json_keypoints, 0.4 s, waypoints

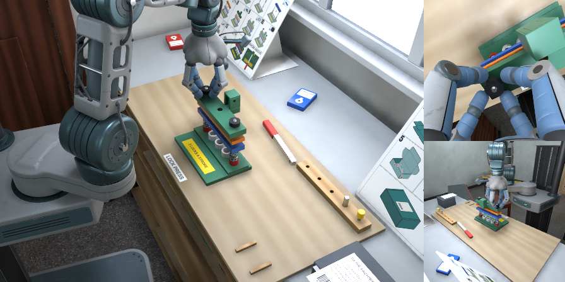R 472 130 171, 1 0 -100, -90 -43 -1, 31, tips 0 -25 157, 25 0 157, 0 25 157, -25 0 157. Base. Camera 217 -793 826, 21 72 -66, 96 -29 -2
{"arm": {"points": [471.8, 130.0, 291.4, 495.2, 141.1, 171.5, 449.6, 119.3, 171.3], "thumb": [0.0, -24.6, 157.4], "index": [24.6, 0.0, 157.0], "middle": [0.0, 24.9, 157.1], "ring": [-24.9, 0.0, 157.2]}, "base": [0.0, 0.0, 0.000]}

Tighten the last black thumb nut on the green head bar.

{"arm": {"points": [471.7, 129.9, 291.6, 492.0, 134.3, 171.8, 452.6, 125.6, 171.5], "thumb": [0.0, -18.6, 157.4], "index": [20.6, 0.0, 157.0], "middle": [0.0, 20.9, 157.1], "ring": [-20.9, 0.0, 157.2]}, "base": [0.4, 0.0, -0.001]}
